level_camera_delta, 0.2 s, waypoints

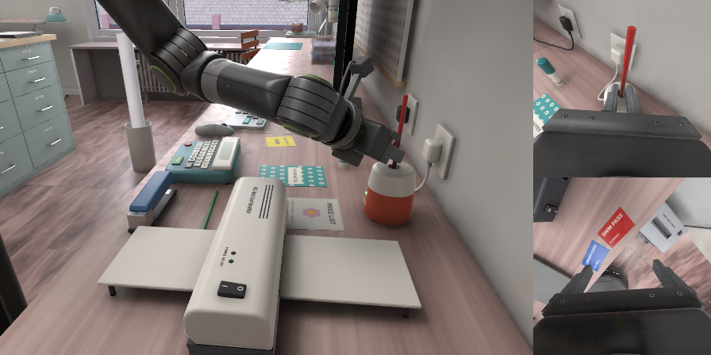R -355 244 -105, 0 100 0, -77 0 -63, 110. L 208 234 572, 74 50 45, 52 0 -86, 14. Camera 1094, 0 44 90, 100 0 0

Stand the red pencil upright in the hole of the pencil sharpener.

R500500500500500500500 L501501500500500500516
